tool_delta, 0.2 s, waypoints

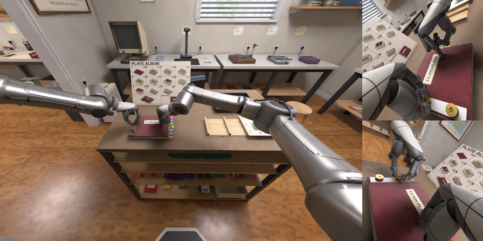R -110 474 499, -18 98 1, -63 -12 77, 0, tips 22 48 87, 18 55 135, 7 47 80, -11 44 72. L -265 465 502, 0 100 -1, -70 -1 -71, 12, tips 16 -36 134, 26 -64 136, 7 -62 135, -11 -47 60. Base. Head 0 42. Camera 517, 0 67 74, 100 0 0

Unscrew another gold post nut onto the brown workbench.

R498499509501500500500t500500500i498508501m499500499r500500500 L501500501500500474488t499490497i498506497m500505498r500501500 B500500500 E501500
